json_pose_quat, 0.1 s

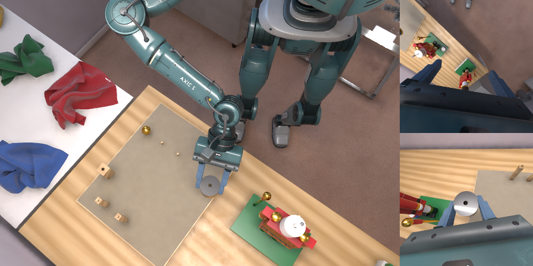R 537 -258 960, 70 -12 -71, -16 -99 0, 48. L 513 205 1315, 0 0 -100, 0 100 0, 110. Base. Camera 686 -264 1767, -34 -4 -94, -11 99 0
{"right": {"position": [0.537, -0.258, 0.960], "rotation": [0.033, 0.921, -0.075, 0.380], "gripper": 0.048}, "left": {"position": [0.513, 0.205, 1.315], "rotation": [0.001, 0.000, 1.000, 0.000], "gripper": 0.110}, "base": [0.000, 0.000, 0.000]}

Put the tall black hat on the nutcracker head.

{"right": {"position": [0.531, -0.214, 0.991], "rotation": [0.027, 0.922, -0.068, 0.380], "gripper": 0.041}}
